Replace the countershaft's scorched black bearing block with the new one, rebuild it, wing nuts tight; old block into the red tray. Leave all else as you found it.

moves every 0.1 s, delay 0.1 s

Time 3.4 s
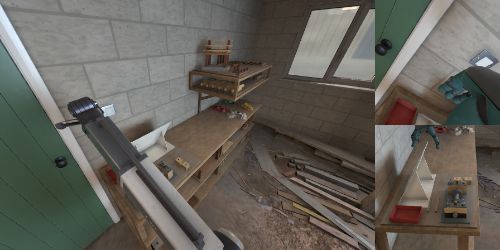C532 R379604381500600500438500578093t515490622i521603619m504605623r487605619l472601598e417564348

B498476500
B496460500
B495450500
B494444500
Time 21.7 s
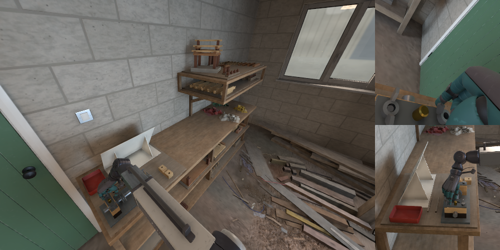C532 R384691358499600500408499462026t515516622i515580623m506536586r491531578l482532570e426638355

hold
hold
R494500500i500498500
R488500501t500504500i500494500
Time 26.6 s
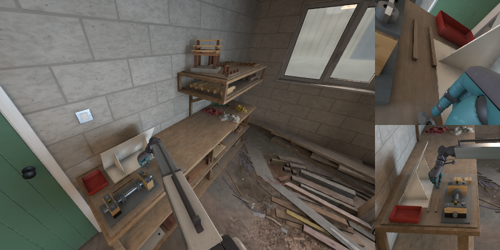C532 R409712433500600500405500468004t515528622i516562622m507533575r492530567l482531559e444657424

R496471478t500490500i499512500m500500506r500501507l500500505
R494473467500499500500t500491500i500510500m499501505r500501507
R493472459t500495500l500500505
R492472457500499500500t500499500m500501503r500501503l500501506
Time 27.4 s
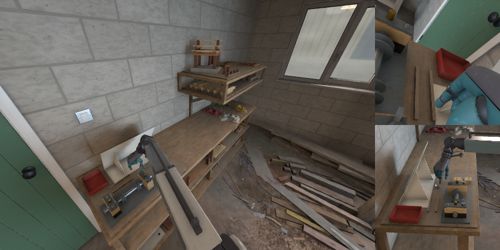C532 R404689407500600501406500467025t515516622i515578623m506535585r492532578l482532570e441636398

R491491452
R490496449499499500500m500501501
R490500449
R490500450499498500500
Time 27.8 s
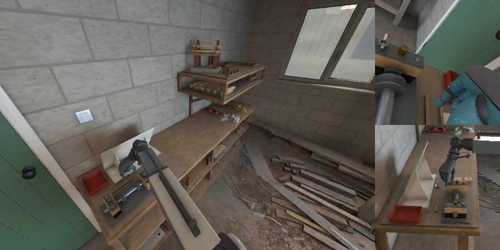C532 R400684386500600501406500465026t515516622i515578623m507536586r492532578l482532570e439632378

R491500449
R491500450
R491500451500499500500
R491500455
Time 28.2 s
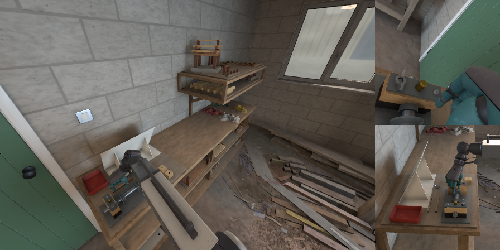C532 R396684364500600500407500463026t515516622i515578623m507536587r492532578l482532570e437632359

R494500464499499501500
R496500475499499501500
R498500487
hold
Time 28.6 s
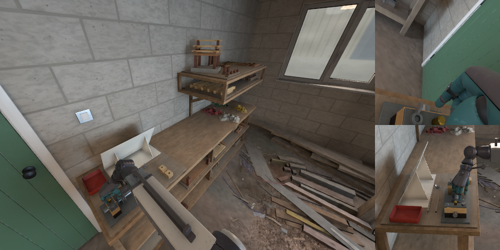C532 R393684348500600501407500462026t515516622i515578623m507536587r492532578l482532570e435632345

hold
hold
R502511506
R505521509
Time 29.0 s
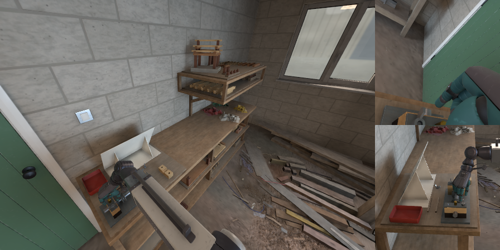C532 R393684347500600500408500462026t515516622i515578623m507536587r492532578l482532570e435632344

R504522508499500500500
R503515502
R506508490
R513502481
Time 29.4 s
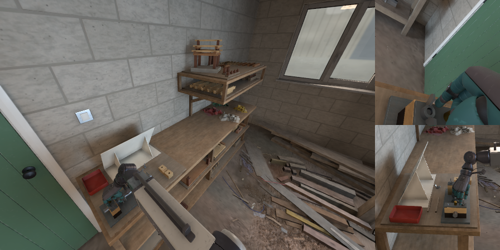C532 R395692349500600499408500462026t515516622i515578623m507536587r492532578l482532570e436639347

R523500488
R529500502
R523500519i501497500
R509500529i501495500
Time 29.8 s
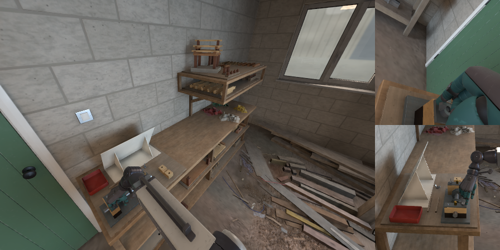C532 R404692346499600500408499462028t515516622i515583623m507536587r492532578l482532570e444639342

R491500529i500494500
R477499520i499494500
R471499502
R474499486i498502500
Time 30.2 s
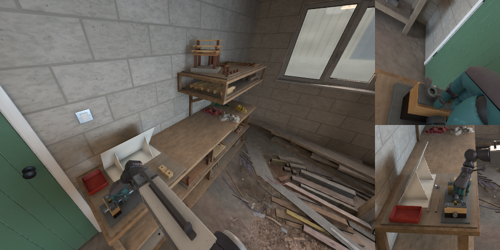C532 R399692355500600499408500461023t515516622i516574623m507536587r492532578l482532570e441639351

R489500474i499505500
R505500471i499507500
R521500480i500507500
R529500495i501504500
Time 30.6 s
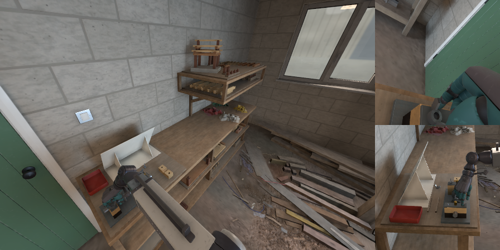C532 R396692345500600500408500462025t515517622i514578623m507536587r492532578l482532570e438639344

R527500513
R516500525
R498500530i500495501
R482500525i500493501
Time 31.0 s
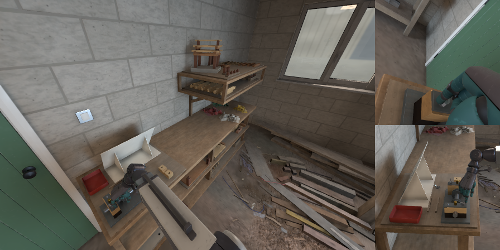C532 R405692351499600499408499462029t515516622i516584623m507536587r492532578l482532570e446639346

R472500510i499495500
R471499493i499499500
R483499478
R498500471i498506500
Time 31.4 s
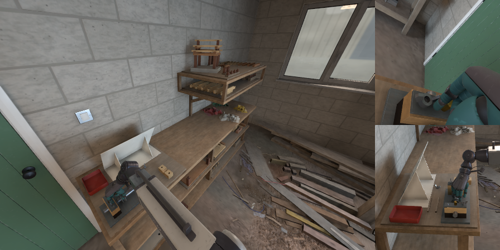C532 R395692352500600500408500462023t515517622i516572623m507536587r492532578l482532570e437638350

R516500476i499507500
R527500487
R528500506i501502500
R521500521i501499500
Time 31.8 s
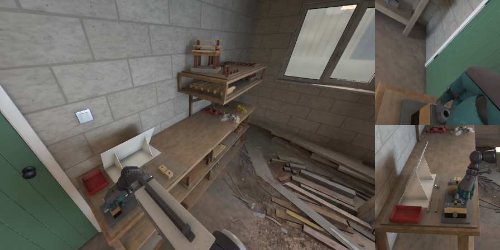C532 R401692344500600500407500462027t515517622i514582623m507536587r492532578l482532570e442638342

R505500529i501497500
R489500529i500494500
R475500517i499494499
R469500501i498498499
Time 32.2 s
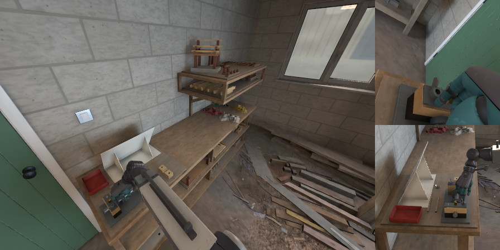C532 R402692355500600499408499462025t515516622i516577623m507536587r492532578l482532570e443638350

R477499483
R491500473i499505500
R510500473i499506501
R524500481i500506501
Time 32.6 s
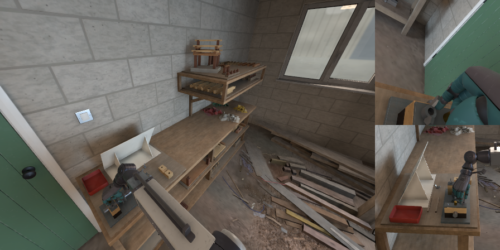C532 R395691347500600500408500462024t515517622i514576622m507536587r492532578l482532570e436638346

R529500499
R525500516
R511500528i501496500
R495500531i501494500
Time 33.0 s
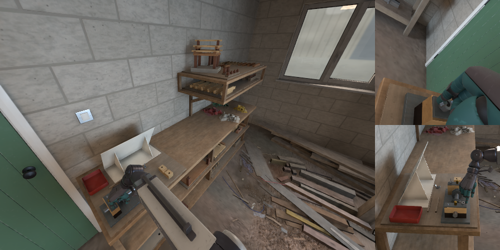C532 R405691348499600500408499462029t515517622i515585623m507536587r492532578l482532570e445638344

R480500522i500494500
R471499507i499497500
R474499489
R484500476i498503500
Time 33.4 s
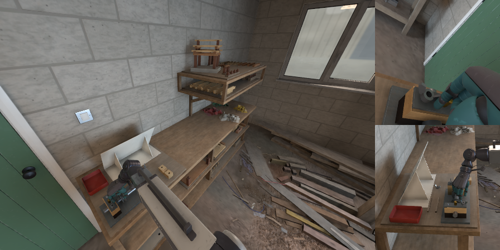C532 R396691354500600499408500462023t515516622i516573623m507536587r492532578l482532570e439638351

R503501474i498506500
R516501479i499506500
R516500488i500504500
Ri501501500
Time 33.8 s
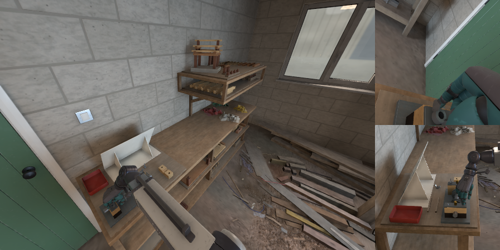C532 R398691345500600500408500462026t515517622i514578623m507536587r492532578l482532570e439638343

R501500501
hold
Rt500502500i500498500
R495501501t500505500i500494500
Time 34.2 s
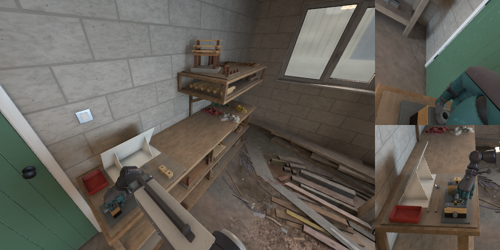C532 R399691344500600500408500462026t515516622i515579623m507536587r492532578l482532570e441638342

R489501501t500508500i500491500
R484503505t500510500i500489500
R484503509t500510500i500490500
R489502508t500510500i501490499
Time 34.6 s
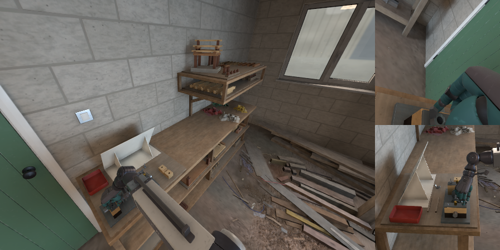C532 R394692345500600500408500462012t515525622i515568623m507536587r492532578l482532570e437638343

Rt500510500i501491499
R500500501t500504500i501496500
Rt500503498m500500499
Rt501507496i501492498m500499496r500499497l501500498
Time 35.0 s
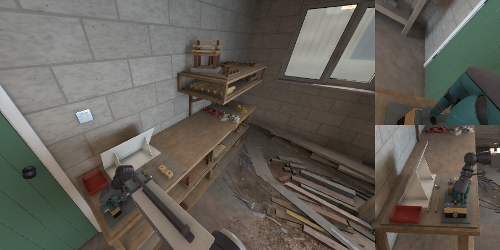C532 R392692346500600500408500462003t515531623i516563622m507536587r492532578l482532570e434639344

Rt502511495i502488497m500498496r500499496l502499496
Rm500498496r500499496
R501498501m500498496r500499496l502500496
R502490503i501489497m500498496r500499496l501500496
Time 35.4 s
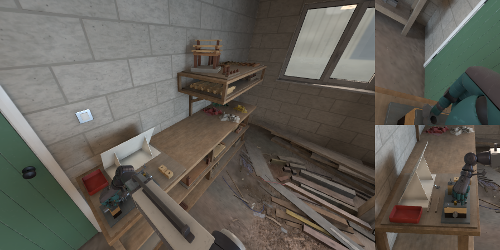C532 R392692346500600500408500462001t515532621i517562622m507534582r492531574l483531566e435639344

R505482508500502500500m500499496r500499496l501499496
R513483521500506500500m500499496r500499496l501499496
R521489533500511500500m500499496r500499496l501500496
R527494543500513500500t500510497m500499496r500499496
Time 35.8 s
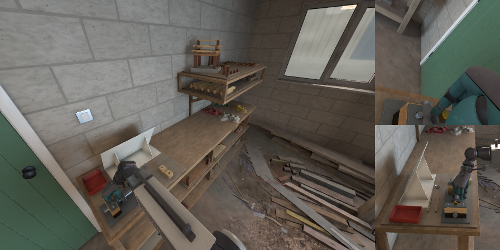C532 R396686352500600500406500467000t516532621i516561622m507533577r492529570l484530561e437634346

R529497546500513500500m500499496r500499496l500500498
R530499548500513499500m500499496r500500496l500500498
R530499548500513499500
R529498547501513499500m500500497r500500497
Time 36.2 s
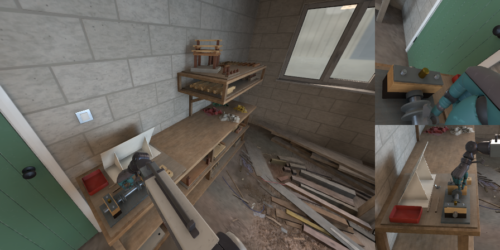C532 R408685370500600499401500485000t516532621i516561622m507532573r492529566l483530557e448633357

R530498548501513500500
R529499548501513500500
R529500547500514500500
R529501547500514499500
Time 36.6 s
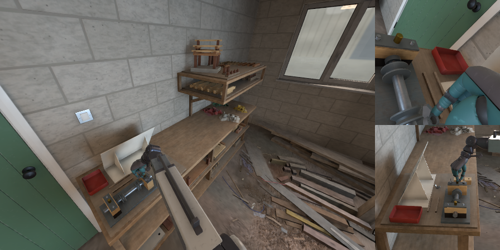C532 R420684390499600500400499504000t516532621i516561622m507532571r492528565l483530556e459633369

R528505545501514499500
R523520538501514499500
R518535529500514500500
R513545523500514500500
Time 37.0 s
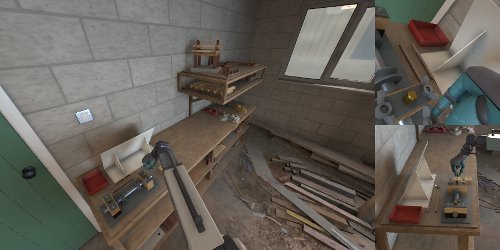C532 R430690406500600499403500524000t516532621i516561622m507532571r492528565l483530556e467635380

R511548520501513500500
R510545517501512499500
R508538513501510499500
R505529508501506500500
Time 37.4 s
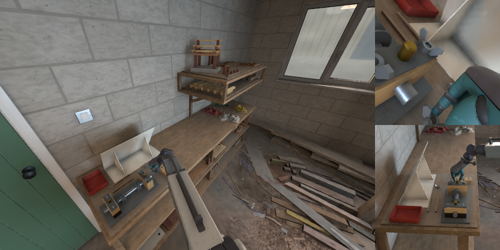C532 R435708414500600499409500541000t516532621i516561622m507532571r492528565l483530556e471651384

R502521504
R500513502
R499509500
hold
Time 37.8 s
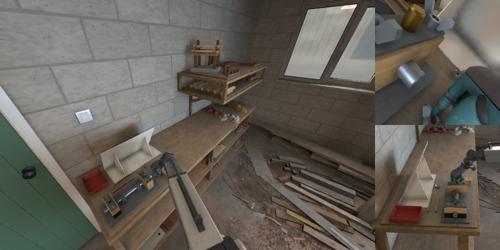C532 R436716416500600500410500544000t516532621i516561622m507532571r492528565l483530556e471659385

hold
hold
hold
Rt500505499i501494499
R500500501t500501500i500499500r500500499
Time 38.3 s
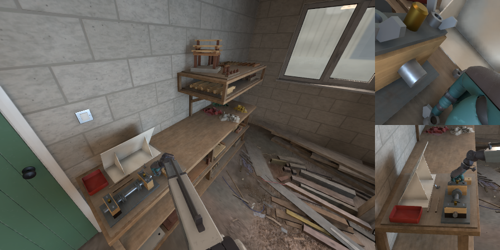C532 R436716416500600500410500544000t515532621i516561622m507532571r492528565l483530556e471659385

Rt500499500i500501500r500499500
R500498501r499500500
R500490500t500499500r500501500
R500480500t500499500i500501500r500501500
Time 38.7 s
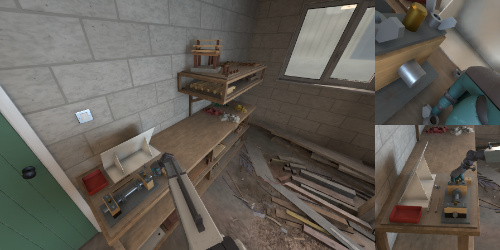C532 R436716416500600500410500544002t515530622i516563622m507532570r492528565l483530557e471659385

R499474498t500494500i500505500m500500503r500500502l500500502
R499473496500498500500t500490500i499512500m500500506r499501505l500500506
R498476493500492500500t500488500i499515500m500502509r499501506l499501510
R498478490500486500500l499501507
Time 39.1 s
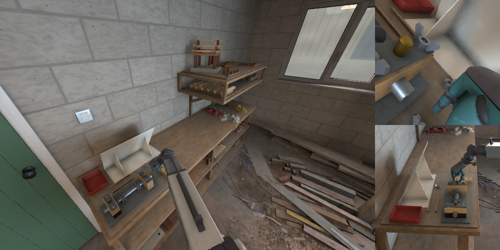C532 R436705414500600500409500542013t515523622i515571623m507532575r492529569l483530560e471651384

R497480487499483500500i500505500m500501504r500501503
R497479486499482500500m500501503r500501503l500501502
R496478484499481500500m500501503r500501503l500501502
R496476483500481500500m500501503r500501503l500501502
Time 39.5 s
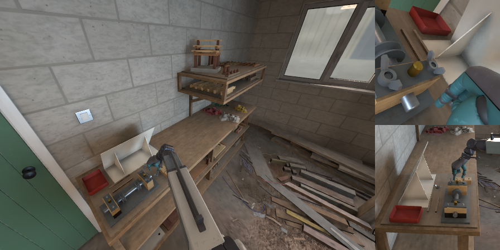C532 R435696409500600500402500519024t515517622i515578623m507534581r492530574l482531566e471643384

R495476481500481500500m499501503r500501503l500501505
R495478481499482500500m499501503
R496484484499482500500m500501503
R497490486499481500500m500501503
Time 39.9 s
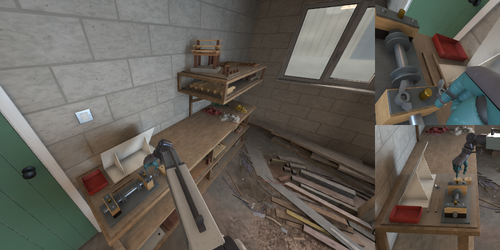C532 R433687401500600501400500493025t515517622i515578623m506535585r492532578l482532570e470635383

R496495483499481499500m500501502
R495497480499483499500
R495498481499487500500
R497498487499491500500
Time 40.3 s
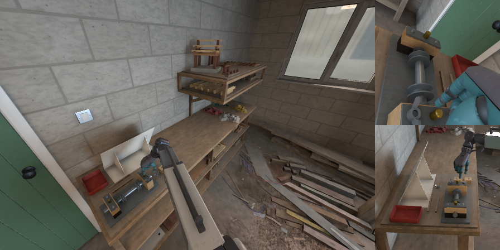C532 R431684393500600500405500468025t515517622i515578623m506536587r492532578l482532571e466632383

R499499494499495500500
hold
hold
hold
hold
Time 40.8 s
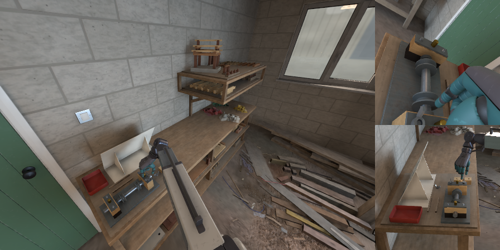C532 R431684391500600500407500462025t515517622i515578623m506536587r492532578l482532571e465632382

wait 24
R502512504
R503522506500499500500
R503522505
R502515501
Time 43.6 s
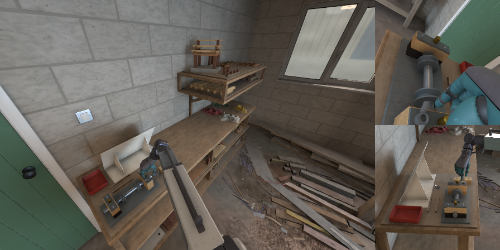C532 R432688392500600499408500462025t515517622i515578623m506536587r492532578l482532571e465636384

R506508490
R513503481
R523500487
R528500502
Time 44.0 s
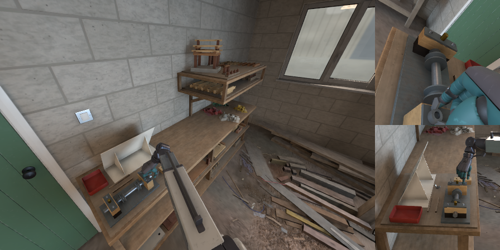C532 R434693388500600500408500461026t515517622i514579623m506536587r492532578l482532571e468639380

R522500519500500500500i501498500
R509500529
R491500528i500496499
R476500520i499495499
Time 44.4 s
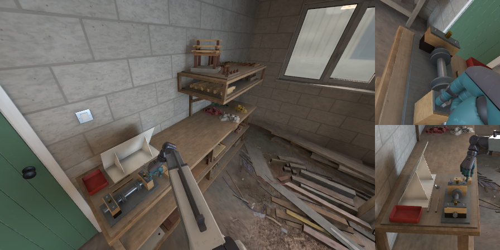C532 R442692393499600500408499462027t515517622i516581623m506536587r492532578l482532571e475639384

R470499502
R474499485i498502500
R489500474i499505500
R505501471i499507500
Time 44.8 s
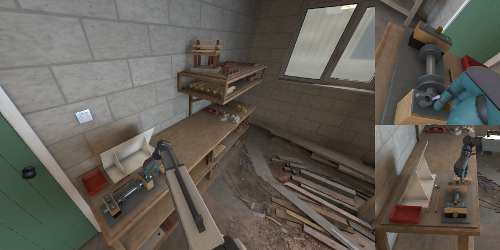C532 R433692395500600500408500461022t515517622i515572622m506536587r492532578l482532571e466639387

R521500480i500507500
R529500494
R526500513i501500501
R516500526i501496501
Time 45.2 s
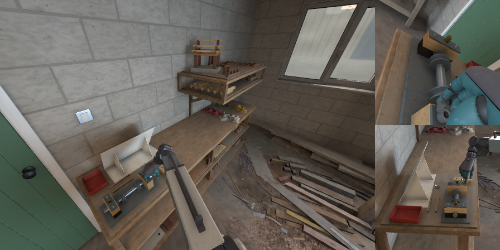C532 R439692387500600500408500462028t515517622i514583622m506536587r492532578l482532571e472639379

R497500529i501494501
R482500525i500492500
R471500510i498494500
R471500493
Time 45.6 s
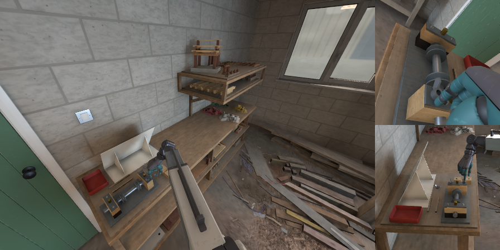C532 R439692397500600500408500461025t515517622i517577623m506536587r492532578l481532571e472639388

R482500477i498502500
R498500471i499506500
R515500475i499508500
R527500487i500506500
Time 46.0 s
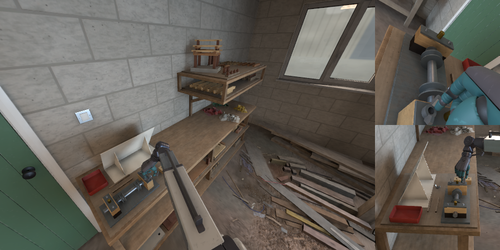C532 R433692390500600500408500462023t515517622i514575623m506536587r492532578l481532571e466638382

R528500506i501502500
R521500521
R504500530i501495500
R488500529i500493500
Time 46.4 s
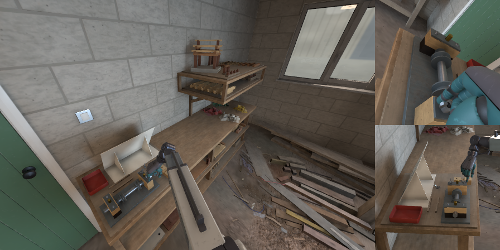C532 R442692391499600500408499462029t515517622i515585623m506536587r492532578l481532571e475638382

R474500516i499493500
R470500499i499498500
R478500482
R491500473i499504500
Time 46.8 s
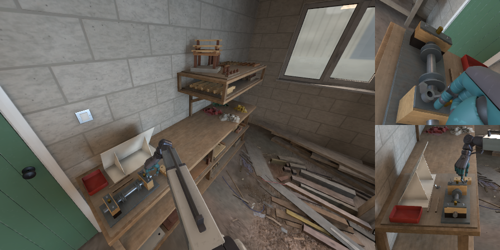C532 R434691397500600500408500461023t515517622i516573623m506536587r492532578l481532571e467638388

R508500473i499507500
R523501481i500506500
R529500499
R526500515
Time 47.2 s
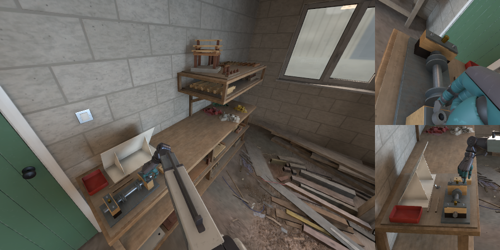C532 R436691387500600500408500462026t515517622i514581623m506536587r492532578l481532571e470638379

R511500527
R495500530i500494501
R479500521i500493501
R470500507i499496500
